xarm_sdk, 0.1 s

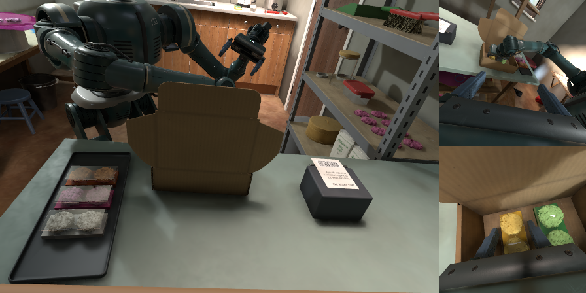R 596 -99 30, 43 -43 -79, -70 -71 1, 61. L 400 187 211, 29 -91 -29, -86 -38 33, 110. Base. Camera 938 -528 463, -52 65 -55, 73 67 11
right.set_servo_cartesian([596.4, -99.2, 30.4, 179.4, -37.5, -44.4])
right.set_gripper_position(471)
left.set_servo_cartesian([399.5, 187.0, 210.6, 130.7, -63.9, -19.8])
left.set_gripper_position(850)
base.move(0.0, 0.0, 0.0)

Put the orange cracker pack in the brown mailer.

right.set_servo_cartesian([594.4, -97.4, 51.9, 179.4, -37.5, -44.4])
base.move(-0.1, 0.0, 0.0)
